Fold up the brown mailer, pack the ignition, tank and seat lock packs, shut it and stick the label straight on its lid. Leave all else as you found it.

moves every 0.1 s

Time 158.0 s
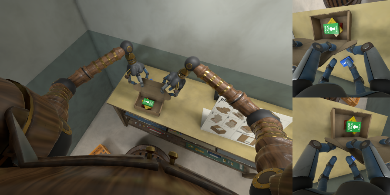C561 R540684369463593500458483589051t500465678i538497680m500536679r464500679e633629289 L490685387529593477412517456052t500536678i538503680m500464679r465500678e394628330

R496498492502513513500t500499501i496505498 L499499491493487489500i497495498
R494499492504510515500i496505498 L500498489494490487500i497495498
R492499492507505516500i496505499 L502498488496495484500t500499500
R490499492510501516500t500501500i496504499 L504499487498499482500t500498499
R489499493511499515500e491523464 L506499488499502482500t500497499i500500501e502520475
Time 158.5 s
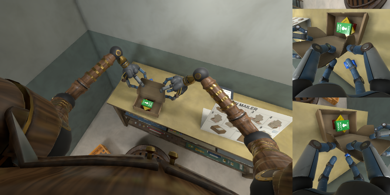C561 R536684366441579514477467591053t500463679i534501678m500536679r464500679e631644268 L491684382555580475425533442054t500538680i534497678m500464679r465500678e392640315

R489499495511497513500t500502500e490519470 L506499489499503483500i501502501e504516480
R491499496510497511500i500501500 L506500490500503485500t500497499e505514484
R492499496507498509500t500503499i502498501 L505500492500503488500
R494499497504499506500 L504500494500502493500t500497499
Rt500503499i502498501 Lt500497499i501501500
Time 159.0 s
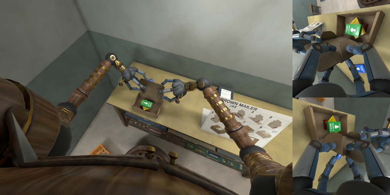C561 R532683365427565522481450585053t500463679i534501679m500536679r464500679e627652256 L494683378571565472433550446052t500536679i535499679m500464679r465500678e393647307

L502500498500500499500
R499500499i501499500
L501499498
Rt500502499
Lt500499500i498500500m500503500r502500500
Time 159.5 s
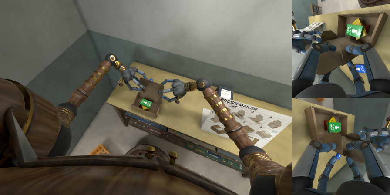C561 R532683365427564522482450585051t500465679i535500679m500536679r464500679e627652255 L494683378571564472433550445051t500535679i536500679m500464679r465500678e394647306

R499499496 L501499498500501500500t500501500i492500500m500509500r508500500
R500500494501501500500 L502499498500503500500i489500500m500512500r511500500
R500500493501502500500 L502498498500503500500i488500500m500513500r512500500
R500500493500502500500 L501498498501503500500i488500500m500512499r512500500
R500499493500502500500 L501499499501503499500i495500500m500506499r505500500
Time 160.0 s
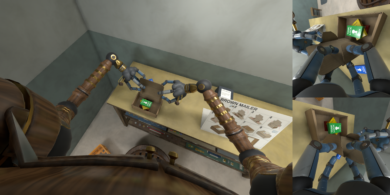C561 R532683363427564524484449585050t500466678i536500679m500536679r464500679e626653252 L494683378570565469431551449039t500537679i523500679m500478680r477500679e394646309

R500499493t500499500 L502499499500503499500i494500500m500501500r501500500
R500500494500502500500 L503498500t500493498i493500496m500508496r507500496
R501500494500502500500t500499501 L503498501t500484493i480500488m500521488r521500488
R500500494500501500500t500499501 L503498501t500476488i471500479m500532479r532500479
R501499494500501500500 L502498500t500478488i475500481m501527480r527501481
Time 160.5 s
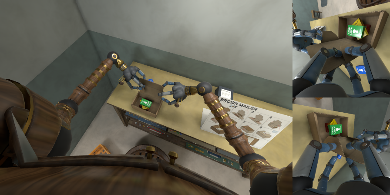C561 R532683360428564527486449585051t500465679i536500679m500536679r464500679e626654248 L496682378570564467430551450018t500527675i510503673m499490674r488500674e395645311

R501499496500501500500 Lt500488494i480496486m501520486r521501486
R500500498 Lt500495498i487495492m502513492r514500492
hold
Li485494490r514500491
Lt500494497
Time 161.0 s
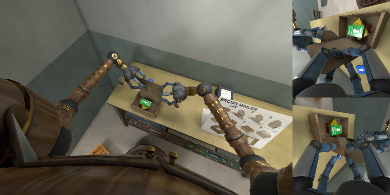C561 R532683360428564527487449585051t500464679i536500679m500536679r464500679e626654247 L496682379570564467430551450017t500526675i510503673m499490675r488500675e395645311

Lm503513491
Li484494489r514501491
L501498498i484493489
Rt500499500
hold
Lr514502491
Lt500492496i480492486m504517489r517502489
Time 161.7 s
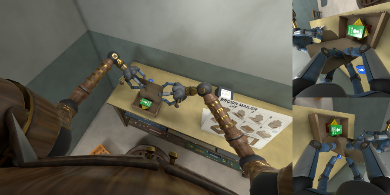C561 R532683360428564527487449585052t500464679i536500679m500536679r464500679e626654247 L496682378570564467430551450017t500526675i510503673m500490675r488500675e395645311

R498499500t500506500i495500500m500494500r505500500 Lt500488493i476492481m504521485r522502485
R495499502t500512500i489500500m500489500r511500500 Lt500487493i474492480m504523484r523502484
R493500503t500513500i488500500m500488500r512500500 Lt500488493i475492480
R491500504t500504500i487500500m500487500r513500500 L500499499i476491481
R491499504t500503498i497500498m500497498r503500498 Lt500489494m504522484
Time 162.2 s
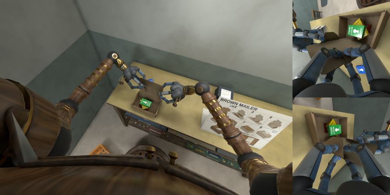C561 R529683361428564527487449585031t500472680i522500679m500523680r476500680e625655249 L496682379570564467430551450015t500524674i510503673m499490674r488500674e395645311

R492499503t500506496i496500496m500495496r505500496
R493499503t500511496i495500496m501496497r505499496
R494498503i495500498r505499498 Li475490480m505522484
R495497503i496499499m502498500 Lr522502484
R496496503i497496499r502499500
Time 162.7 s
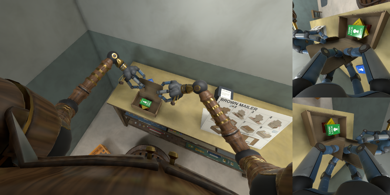C561 R527683363429565527486450585023t500476679i518503676m500519676r480500676e623655252 L495682379570564467430551450015t500524674i510503673m499490674r488500674e395645311

R497497503t500508497i497495499m502499500r502499500 Lr522503485
R497497502t500509496i497495498m501498499r503499499 Li475489480
R497497501t500510495i496495498m501497498r504500498 Li475489479
R498498502t500511495i496495498m501496498r505500498 Lt500490494
R499498502t500511495i496495498r506500497 Li474489479m506522483
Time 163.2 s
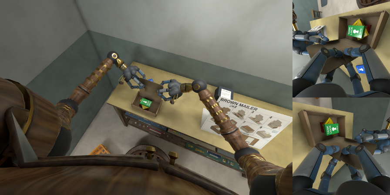C561 R526682365428565527487450585018t500478678i514501674m500516675r483499676e623655254 L496682379570564468430551450015t500524674i510503673m499490674r488500674e395645311

R500498502t500511495i496495498m501496499r506500497
Rt500512494i495495498r506499497 Li474488479
R499498500t500512493i494494497m501496498r507499497 Lm506522484r521503486
Rt500513493i493494496m501495497r507499496 Li474488478
Rt500514492i492494495m501494497r508499496
Rt500515492i491493495m502494497r509498495 Lt500490495m507522484r521504486
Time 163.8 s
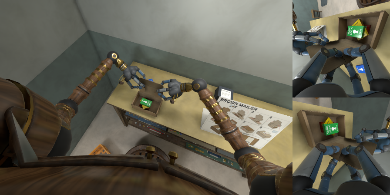C561 R526682366428564527487450585016t500479678i513501674m500514675r484500675e623655255 L496682379570564468430551450015t500524674i510502673m499490674r488500674e395645311

R499499499502500500500t500507496i496496497m501497498r504499497 L500500497501500500500t500495497i486496490m504512492r511502493
R499499497503500499500t500499500i501500500m500501500r499500500 L497501496502500500500t500500499i499500500m500501500r501500500
R501499494504500499500 L495501496503500499500t500501500i501500500m500499500r499500500
R503500493504499499500t500499500i502500500m500502500r498500500 L492501497503500499500t500501500i501499500m500499500r499500500
R507501492t500499499i502500500m501502500r498499500 L489501499503500499500t500501500i502499499m501499499r499501499
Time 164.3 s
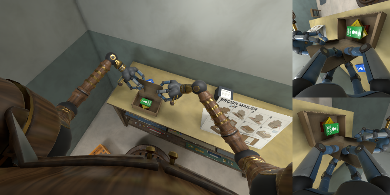C561 R526682365429564530486446583020t500476679i514501674m499516676r482501676e623656252 L494682378571564470431554452020t500527675i512503674m499487676r486499675e394647307

R512501490501500499500t500498499i503500500m501502499r498499499 L485501501t500501499i502500499m501499499r498501499
R515502489t500492499i512500502m501512501r489498501 L483501503t500510501i516499502m501486500r485501501
R516501489t500487500i519499503m500519502r482498502 L482501503t500514503i524499504m501477502r477501503
R520500487t500488501i521499504m500517503r485499503 L479500505t500514504i520498505m501477503e492492503
R527500485t500496501i511499503m500508502r492500502 L474498508t500505502i510499503m500488503r490500502e490490505
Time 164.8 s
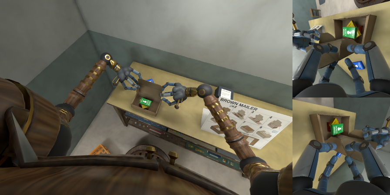C561 R534683359430564531486445582051t500463678i534500677m500534677r466499677e626655243 L484683380571564472431555453055t500542678i533501677m500467677r466500677e390646305

R533502485498501500500i503500501 L472487510t500498501m500497502r498500502e488487508
R537504486494504500500t500502500i498500500 L473472510500499501500t500495501m500501501r501500501
R531508492489509499500 L483463508500494506500t500495500
R519513501483514499500 L499464503501487514500t500496500
R509516508480517499500 L511468499502483519500
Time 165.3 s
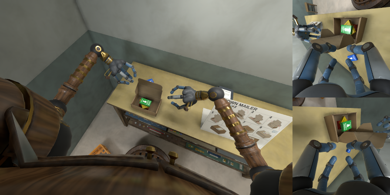C561 R551687355434569529497459591052t500464679i536500679m500536678r464499678e631652237 L473670385566572479431548446054t500537679i536500678m500464679r464500679e382639307

R506517510479518498500 L517473497502481520500
R507517511479518497500e497499528 L521476496502480520500e496480522
R507517511479518497500e497498529 L524478494502480520500e502477531
R503519510480518498500e493500528 L531479491502481519500e513477538
R495525511482516498500 L541482485502482517500e525480544
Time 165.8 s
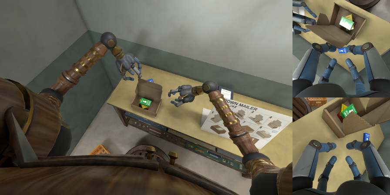C561 R554698361446582519529497596052t500464679i536500679m500536678r464499678e628652250 L485658384538593501442525423053t500536679i536500678m500464679r464500679e382628320

R489526509488511498500 L548486480502485515500e536483546
R485521506495505499500 L550490478503488512500e538476547
R487513502 L549492477503490510500e538466548
L548493477502490510500e542454551
L543494480501491508500e543451546
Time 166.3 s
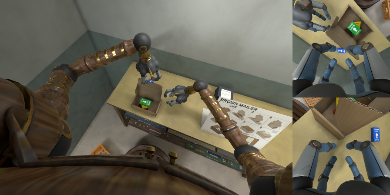C561 R548708364449585514538508592052t500464679i536500679m500536678r464499678e623654256 L510653373513598512457516411053t500536679i536500678m500464679r464500679e403611347

R500499499 L533494485501493506500e538464532
L520496490501496503500e526484516
L507498495500499501500
hold
hold
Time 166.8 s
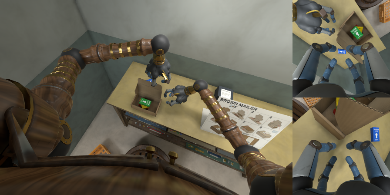C561 R548707364448584515538507592052t500464679i536500679m500536678r464499678e622654256 L520651369505599514462515409053t500536679i536500678m500464679r464500679e413601356

hold
hold
hold
L500500500
hold
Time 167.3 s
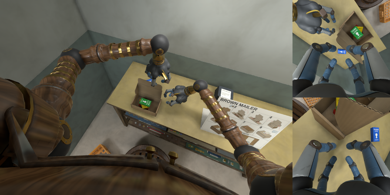C561 R548707364448584515538507592052t500464679i536500679m500536678r464499678e622654256 L520651370505599513462514409053t500536679i536500678m500464679r464500679e413601356

L499500499
hold
hold
Lt500491501i494500501m500493499r506500501
Lt500492502m500492500
Lt500491502i494500501m500491501r506500501
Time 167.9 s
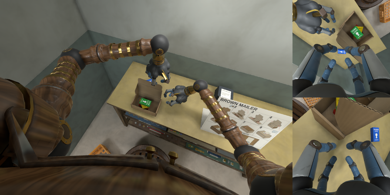C561 R548707364449584515538507592052t500464679i536500679m500536678r464499678e622654256 L520652370505599513462514409051t500530680i532500679m500460678r468500680e413601356

Lt500491501i493500500m500490501r507500499
Lt500491501m500490501
Lt500488498m500490500
Lt500491497m500490500
Lt500494498m500490500
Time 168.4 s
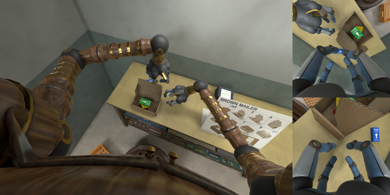C561 R548707364449584515538507592052t500464679i536500679m500536678r464499678e622654256 L520652370505599513462514409051t500514679i525500679m500444679r475500679e414601356

Lm500490500
Lm500490500
Lm500491500
hold
R500497498 L499500499
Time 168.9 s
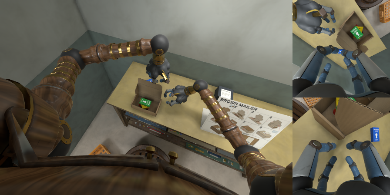C561 R548707364449584515538507592052t500464679i536500679m500536678r464499678e622654256 L520652370505599513462514409062t500512679i525500679m500431679r475500679e414601356

R503488495 L495506498500499500500
R506479492502498500500 L492511498501498499500
R503473491510492501500 L493512498
R498473490517487503500 L496511498
R494477492521484504500 L499509498
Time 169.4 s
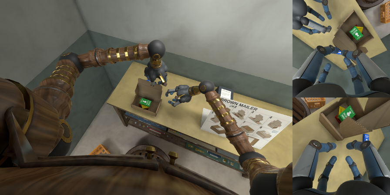C561 R549695360444580522525491596052t500464679i536500679m500536678r464499678e626654249 L517657369506599514464516408063t500512679i525500679m500430679r475500679e410605353

R491482494523483505500e504501478 L500507499
R489485495523483506500 L500505499
R490486496523483505500 L499504499
R490485496523483505500 Lr500501501
R489486497522484505500 Li502500501
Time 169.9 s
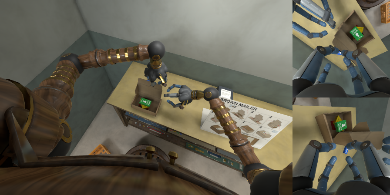C561 R543686359428561533498450587052t500464679i536500679m500536678r464500678e627655238 L517658370506599514464516408063t500512679i524500679m500430679r476499678e410606353

R484489500517488504500 Lr499502502
R478492503512492503500 Li503500501r498503502
R476496505506495502500 Lr497503503
R478499505
R480499505
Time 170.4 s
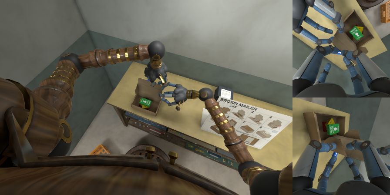C561 R532684361422553533490438578052t500464679i536500679m500536678r464499678e623657240 L517658370506599515463516408063t500512679i526500679m500430679r478501679e410605354

R482499504
R484499504
R486499503 Li499500500r496499500
R492500502 Li498500501r494499500
Lr494498500
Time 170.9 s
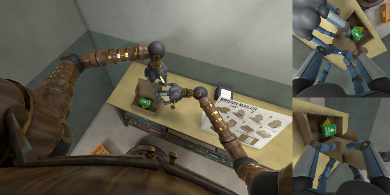C561 R525684363422553533490438578052t500464679i536500679m500536678r464500678e620658244 L517658370506599515463516408063t500512679i524499678m500430679r476500678e411605354

R499499499 Li499501502r493499501
Li501503502
Li504504503r496501503
hold
hold
